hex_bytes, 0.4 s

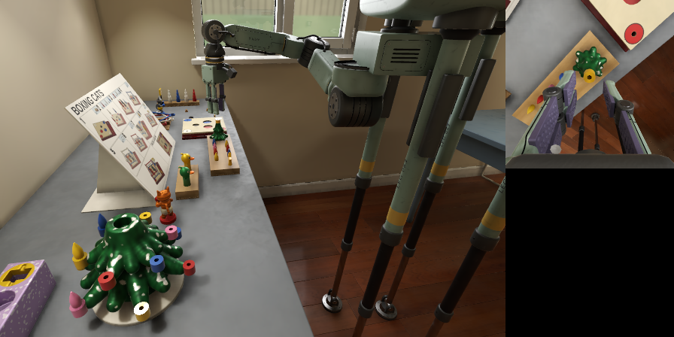R -126 276 968, 0 100 0, 56 0 83, 34. Base. Camera 422, 0 48 88, 100 -1 0

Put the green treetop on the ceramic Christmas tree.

81080891D800800800B77800800800
